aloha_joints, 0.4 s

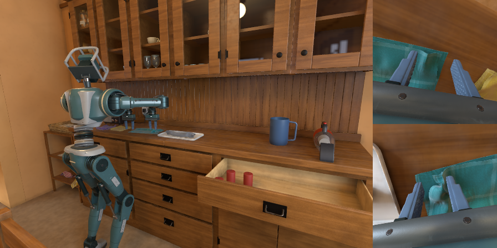R joints 87 38 -95 96 -93 84 -131, 478 -159 231, 0 0 -100, -18 98 0, 38. L joints 84 27 -93 102 84 -85 86, 429 65 225, 0 0 -100, -17 99 0, 56. Torso joints 440. Base. Camera -834 -1260 599, 85 50 -20, 50 -86 -3
[1.470, 0.463, -1.627, 1.776, 1.460, -1.491, 1.492, 0.51, 1.512, 0.661, -1.650, 1.680, -1.628, 1.464, -2.293, 0.34, 0.440, 0.000, 0.000, 0.000]

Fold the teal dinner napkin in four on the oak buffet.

[1.471, 0.432, -1.623, 1.741, 1.463, -1.494, 1.481, 0.43, 1.511, 0.631, -1.648, 1.681, -1.630, 1.466, -2.264, 0.24, 0.440, 0.000, 0.000, 0.000]
